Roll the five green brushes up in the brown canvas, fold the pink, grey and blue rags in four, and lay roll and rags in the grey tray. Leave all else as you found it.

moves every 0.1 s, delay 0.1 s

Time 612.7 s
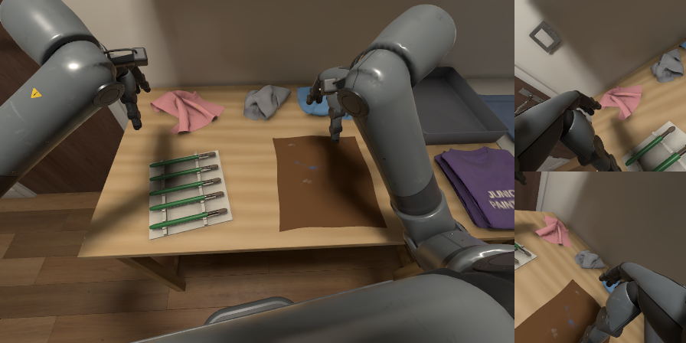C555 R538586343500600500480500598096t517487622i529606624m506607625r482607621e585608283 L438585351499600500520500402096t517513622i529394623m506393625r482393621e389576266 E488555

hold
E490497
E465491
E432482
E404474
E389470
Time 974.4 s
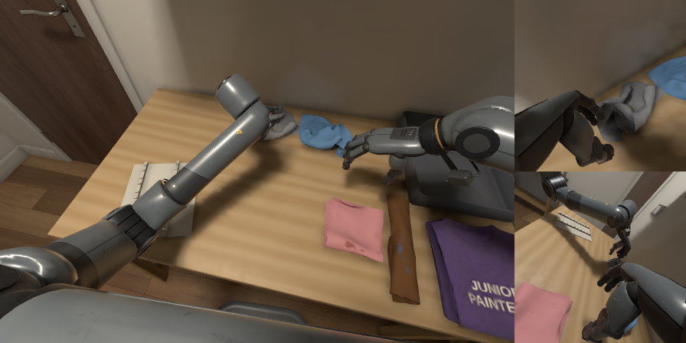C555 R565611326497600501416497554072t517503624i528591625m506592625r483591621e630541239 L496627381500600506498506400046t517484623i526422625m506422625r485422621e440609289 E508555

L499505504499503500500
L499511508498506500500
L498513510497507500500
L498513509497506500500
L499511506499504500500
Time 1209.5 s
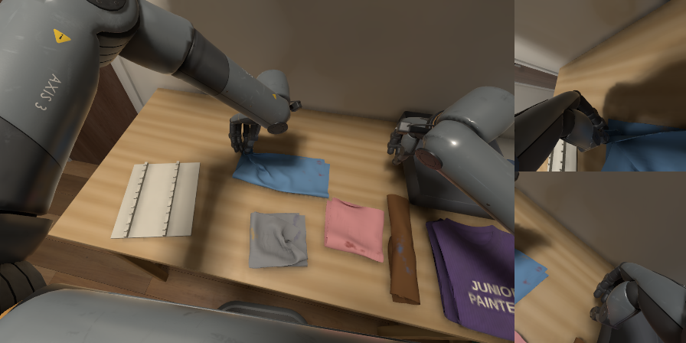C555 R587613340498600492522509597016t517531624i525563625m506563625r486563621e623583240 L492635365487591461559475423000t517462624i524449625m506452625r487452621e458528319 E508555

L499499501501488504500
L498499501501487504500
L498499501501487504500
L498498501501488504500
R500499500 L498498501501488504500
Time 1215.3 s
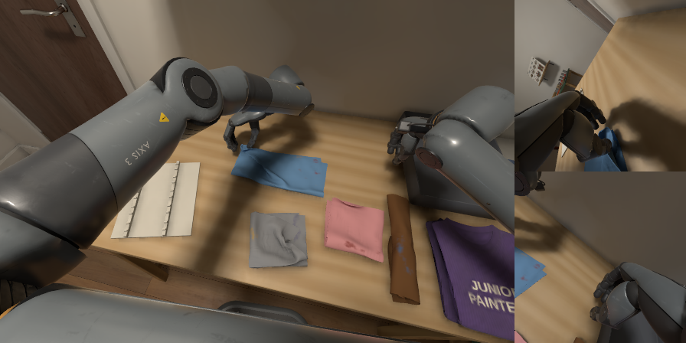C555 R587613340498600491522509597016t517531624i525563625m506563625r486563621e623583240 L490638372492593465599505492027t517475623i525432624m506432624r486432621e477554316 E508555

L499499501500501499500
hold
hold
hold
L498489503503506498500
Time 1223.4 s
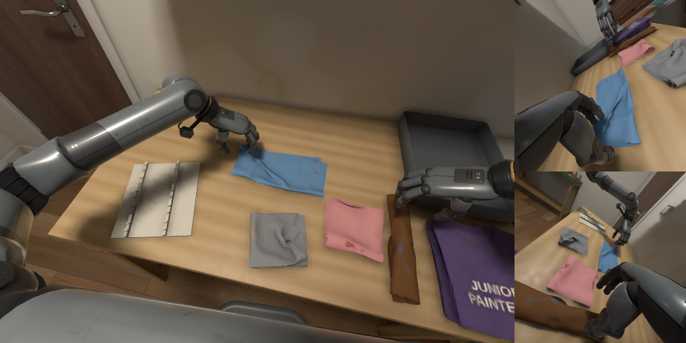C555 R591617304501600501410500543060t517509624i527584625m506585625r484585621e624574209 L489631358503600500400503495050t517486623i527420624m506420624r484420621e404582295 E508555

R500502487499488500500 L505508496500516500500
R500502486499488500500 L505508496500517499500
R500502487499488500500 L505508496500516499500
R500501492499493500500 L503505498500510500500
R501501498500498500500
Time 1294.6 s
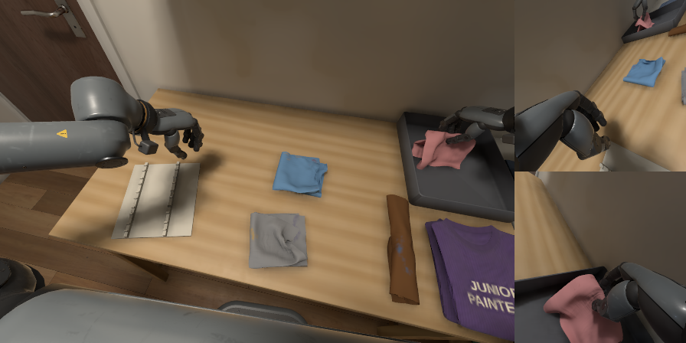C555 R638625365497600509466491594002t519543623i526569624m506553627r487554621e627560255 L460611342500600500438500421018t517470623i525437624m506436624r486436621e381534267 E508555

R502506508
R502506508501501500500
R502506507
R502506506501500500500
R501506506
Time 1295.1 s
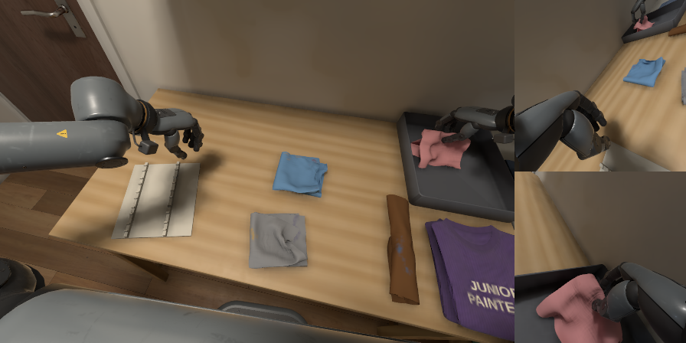C555 R640628369497599510467489594002t519543623i526569624m506553627r487554621e624564260 L460611342500600500438500421018t517470623i525437624m506436624r486436621e381534267 E508555

R501506506501500501500
R502506506
R502506506501500500500
R502506506
R501506506501500500500
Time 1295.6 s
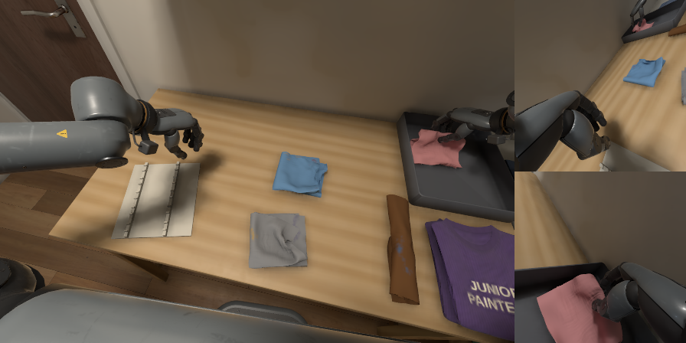C555 R640632372496599512466488593002t519543623i526569624m506553627r487554621e621567265 L460611342500600500438500421018t517470623i525437624m506436624r486436621e381534267 E508555

R502506506
R502506506501500500500
R501506506
R501506505
R501506504
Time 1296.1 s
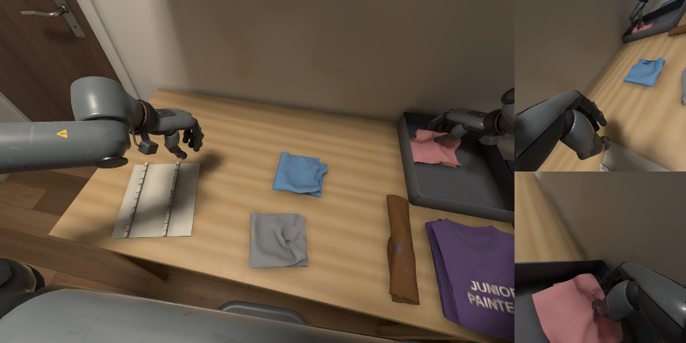C555 R641635376496599513466486593002t519543623i526569624m506553627r487554621e617569270 L460611342500600500438500421018t517470623i525437624m506436624r486436621e381534267 E508555

R501506504
R501506505
R501505504
R501503502
hold
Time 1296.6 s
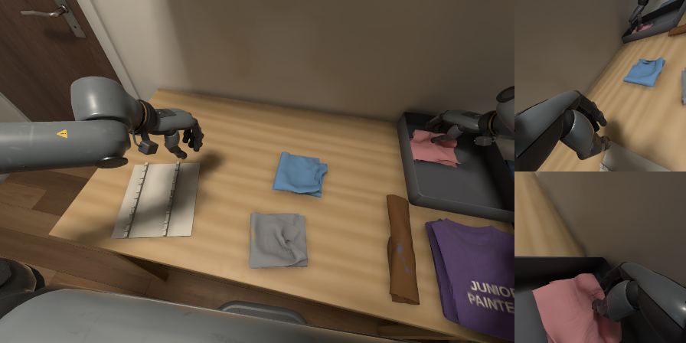C555 R642638378496599513466486593002t520543623i526569624m506553627r487554621e614571275 L460611342500600500438500421018t517470623i525437624m506436624r486436621e381534267 E508555

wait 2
R500501500
Rt499511495m500491495r500501500
R500501500t498500499i500496500m500501498r499506500
Rt497488501i500497501m500510498r499508500
Rt497484501i500498500m500512499r499508500
Rt498483501i500498500m500513499r499508500
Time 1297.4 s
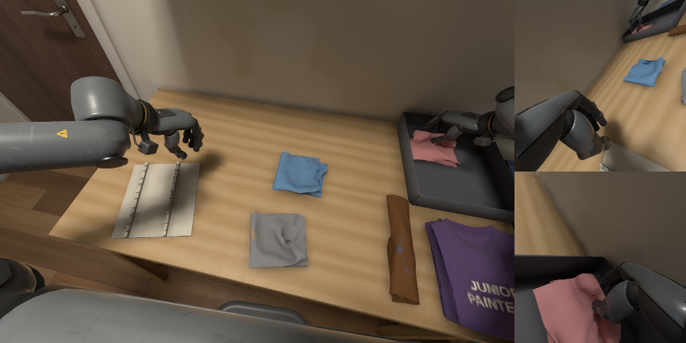C555 R642638378496599513466486593009t518537623i525568625m506558625r486561621e613571275 L460611342500600500438500421018t517470623i525437624m506436624r486436621e381534267 E508555

Rt499491500m500507499
Rt500497500
Rt500501500
hold
R500500499m500499500
hold
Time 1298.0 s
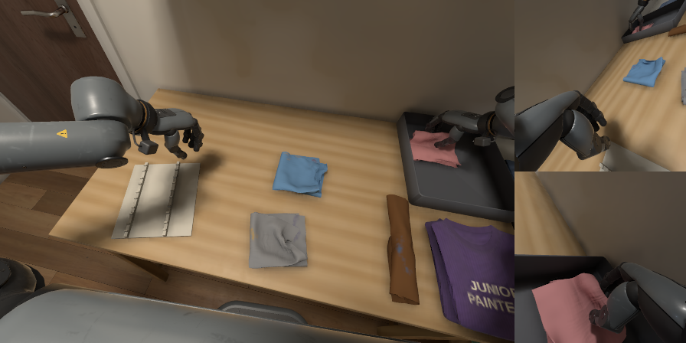C555 R642638378496599513466486593024t517526623i525567625m506568624r486567621e613571275 L460611342500600500438500421018t517470623i525437624m506436624r486436621e381534267 E508555

R500501499
R500500500
R500499500
R500497501
R500497500
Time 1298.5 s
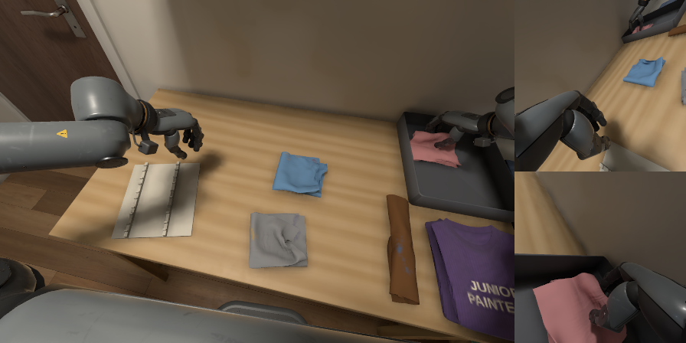C555 R642638378496599513466486593024t517526623i525567625m506567624r486567621e614571275 L460611342500600500438500421018t517470623i525437624m506436624r486436621e381534267 E508555

R499497500
R500498500
R500496500
R499492499
R500490499
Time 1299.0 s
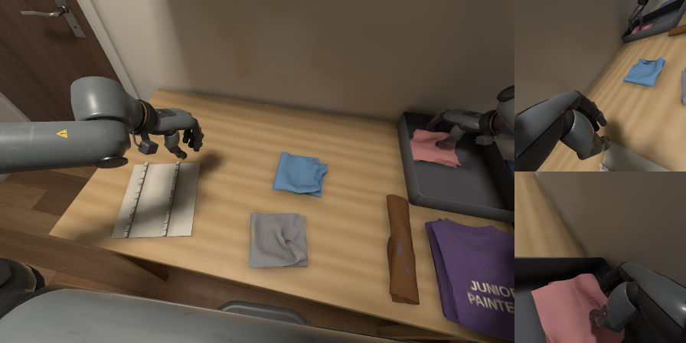C555 R642636378496599513466486593024t517526623i525567625m506567624r486567621e615570273 L460611342500600500438500421018t517470623i525437624m506436624r486436621e381534267 E508555

R500489499
R499488500501500501500
R500489499
R500489499
R500489499
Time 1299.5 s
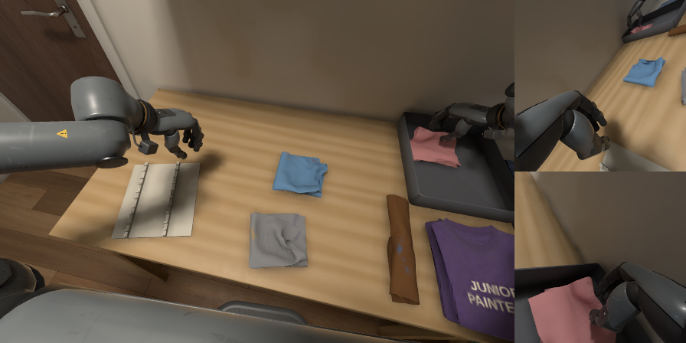C555 R641630377495599514467485593024t517526623i525567625m506567624r486567621e618568270 L460611342500600500438500421018t517470623i525437624m506436624r486436621e381534267 E508555

R499487496e509491492
R496485490500498500500
R495483485499497500500
R494482483499497500500
R493482484499497500500
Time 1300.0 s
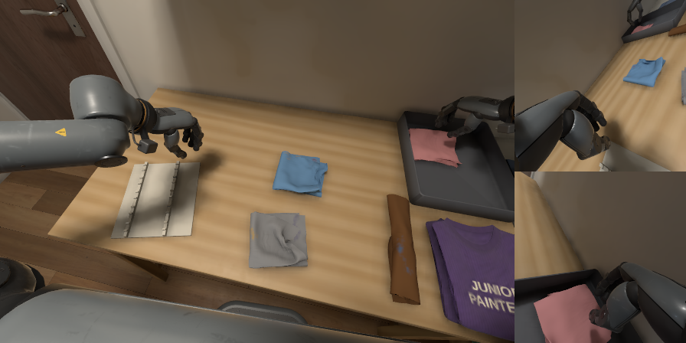C555 R640621372496599513464486592024t517526623i525566625m506567624r486567621e624561261 L460610342500600500438500421018t517470623i525437624m506436624r486436621e381534267 E508555

R493483484498497499500
R494483484498497499500i500501500
R494483484498497500500
R495487488
R498494494499499500500
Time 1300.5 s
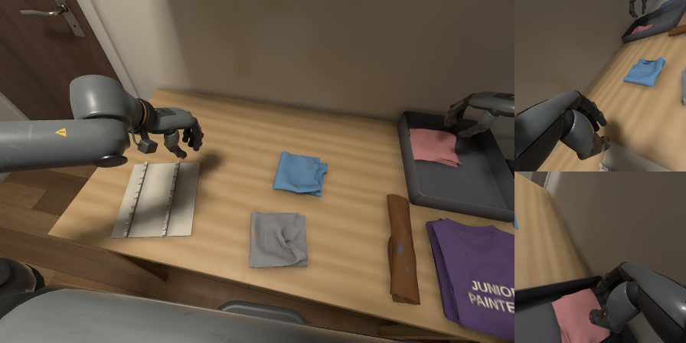C555 R636612363497599510459489591024t517527623i525567625m506567624r486567621e628555252 L460610342500600500438500421018t517470623i525437624m506436624r486436621e381534267 E508555

hold
hold
hold
R491500487500496500500t500494500i501506500m500506500r499506500
R482500475501492499500t500488500i501511500m500512500r499510500
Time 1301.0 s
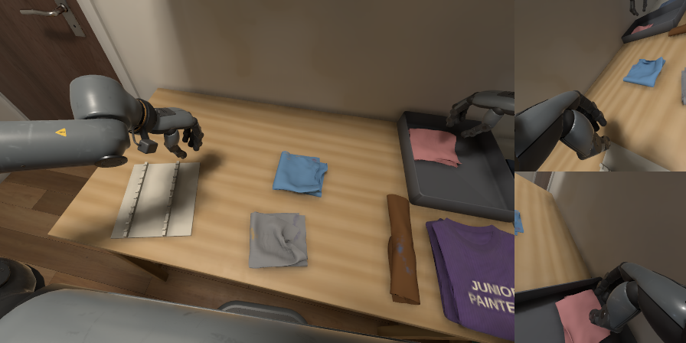C555 R636612362496600509458490590024t517526623i525568625m506567624r486567621e629554250 L460610341500600500438500421018t517470623i525437624m506436624r486436621e381534266 E508555

R479499470501490498500t500484500i501515500m500515500r499511500e506482475
R479499469500489499500t500485500i501514500m500515500r499513500
R479500470500490499500r499511500
R479500471500490499500
R479500470500490499500
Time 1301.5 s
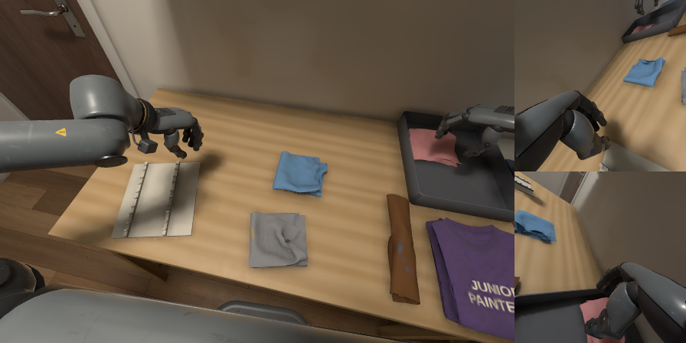C555 R624612345498599510441491580062t517508624i527586625m506586624r484585621e631544236 L460610342500600500438500421018t517470623i525437624m506436624r486436621e381534267 E508555

R479500470500490499500
R479500470500490499500
R479500471500490499500
R480503471500489498500
R481506473500488497500
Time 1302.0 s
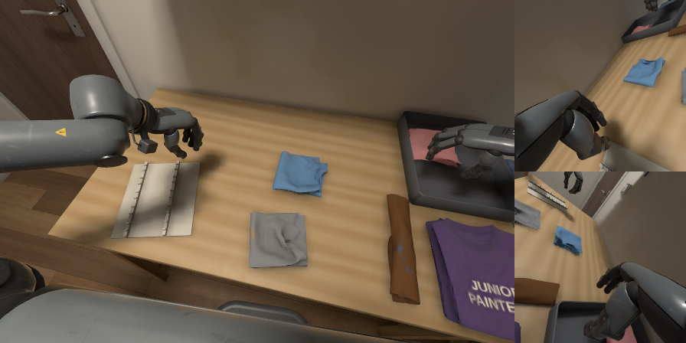C555 R612612329499599511427492568064t517507624i527586625m506587624r484587621e628531228 L460610342500600500438500421018t517470623i525437624m506436624r486436621e381534267 E508555

R481508473500488497500
R481508472500488498500
R481508472500488498500
R482508472500489497500
R482508472500489497500
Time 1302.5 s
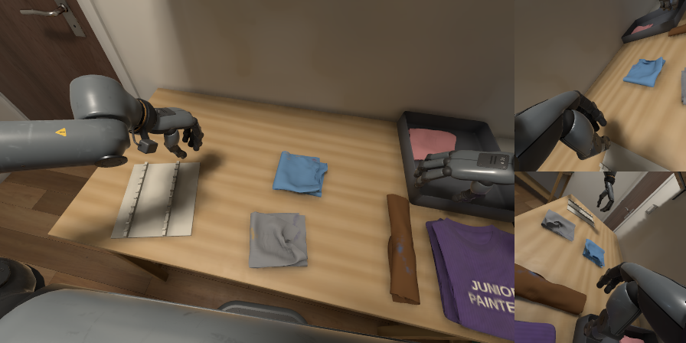C555 R602616313502599512413495549064t517507624i527586625m506587624r484587621e624521224 L460610342500600500438500421018t517470623i525437624m506436624r486436621e381534267 E508555

R481508472500488498500
R481508472500488498500
R482508474500489498500
R488510482500493498500
R494513490500497499500
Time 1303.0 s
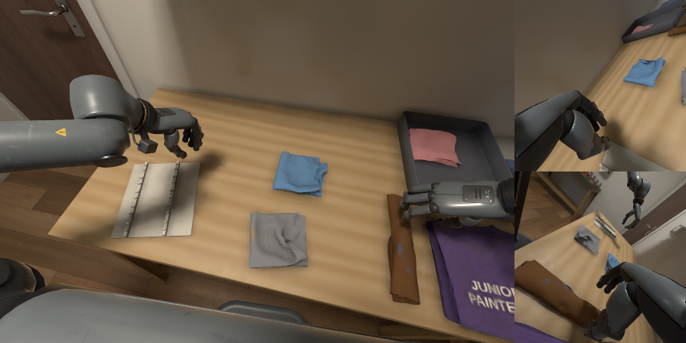C555 R592621299504599514405499530064t517507624i527586625m506587624r484587621e622516222 L460610342500600500438500421018t517470623i525437624m506436624r486436621e381534267 E508555

R496515494500498500500
R497515495500498500500
R497514494
R497513494500499500500
R498507497500499500500
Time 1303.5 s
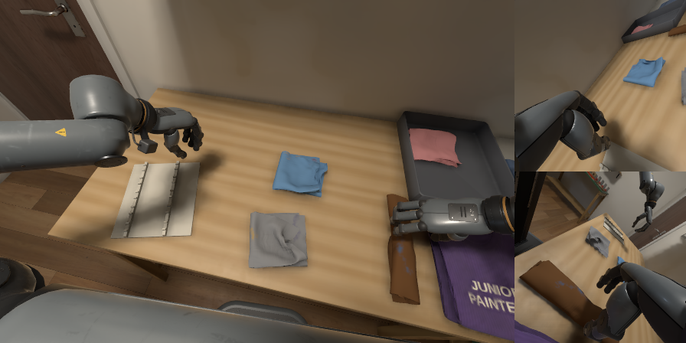C555 R590629295504599514404500527064t517507624i527586625m506587624r484587621e624520223 L460610342500600500438500421018t517470623i525437624m506436624r486436621e381534267 E508555

R500502499
hold
R500500500
R500501500
R500505500
R500510500
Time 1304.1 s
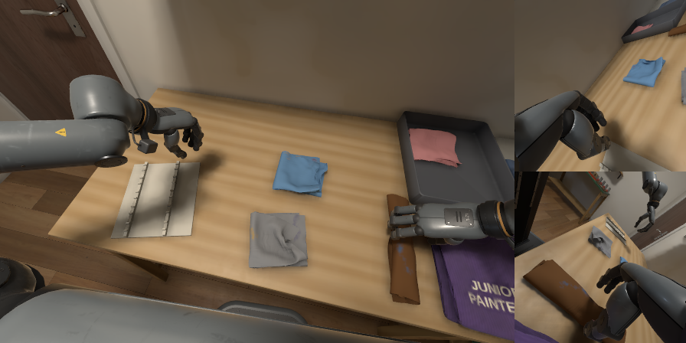C555 R590630295504599514403500526064t517507624i527586625m506587624r484587621e624521223 L460610342500600500438500421018t517470623i525437624m506436624r486436621e381534267 E508555

R500512500
R499512501
R499512500
R500512500
R500511500
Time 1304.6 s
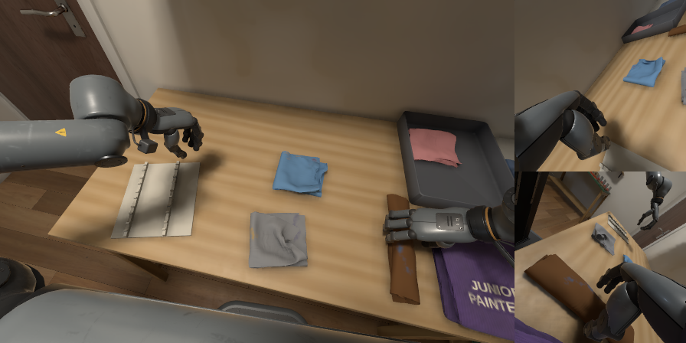C555 R590637295504599514404500526064t517507624i527586625m506587624r484587621e627527225 L460610342500600500438500421018t517470623i525437624m506436624r486436621e381534267 E508555

R500511500
R500507500
hold
hold
hold
hold
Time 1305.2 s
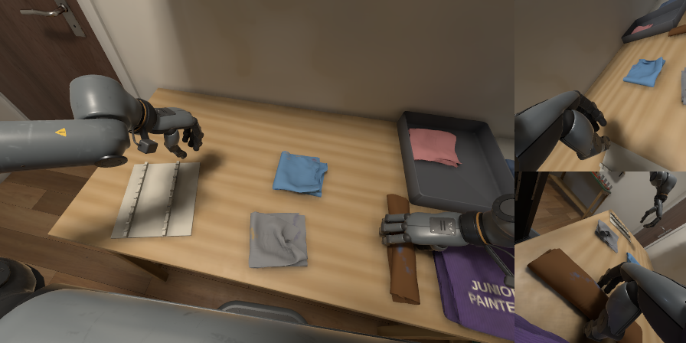C555 R590641295504599514404500526064t517507624i527586625m506587624r484587621e628530225 L460610342500600500438500421018t517470623i525437624m506436624r486436621e381534267 E508555

Rt500507500i500495500m500494500r500494500
Rt500512500i499489500m500489500r501489500
Rt500513500i499488500m500488500r501488500
Rt500511500i499488500m500488500r501488500
Rt500509500i499488500m500488500r501488500
Rt500509500i499489500m500489500r501489500
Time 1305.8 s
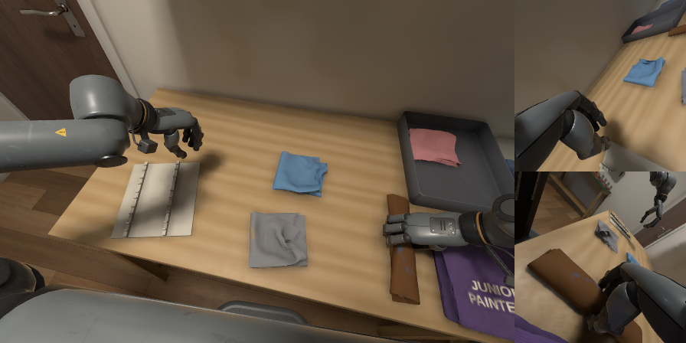C555 R590641295504599514404500526036t517520624i526573625m506572624r485572621e628530225 L460610342500600500438500421018t517470623i525437624m506436624r486436621e381534267 E508555

Rt500503500i499493499m500495500r500495500
Rt501502499i500495499m500498499r500496500
Rt501508498i499493498m500497499r500495500
Rt502513498i499491498m500496499
Rt502515498i499490498
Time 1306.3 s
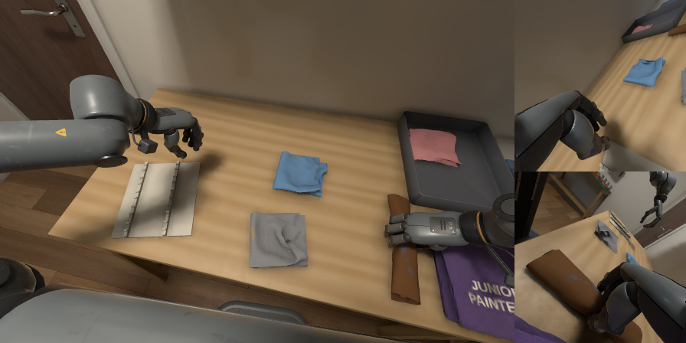C555 R590640295504599514404500526033t516519624i525568625m506567625r486563622e628530225 L460610342500600500438500421018t517470623i525437624m506436624r486436621e381534267 E508555

hold
Rm500497499
Rt501511498i499493498m500497499r500497499
hold
hold
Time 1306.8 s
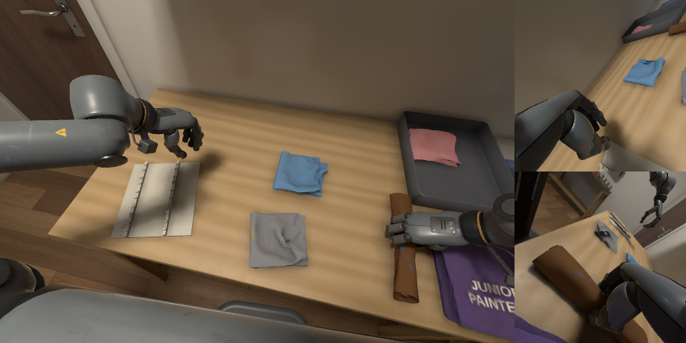C555 R590640295504599514404500526020t517526623i525563624m506563624r486561621e628530225 L460610342500600500438500421018t517470623i525437624m506436624r486436621e381534267 E508555

hold
Ri499494499m500498500
Rr500497500
Rt501510498i499493499
Rr500496499
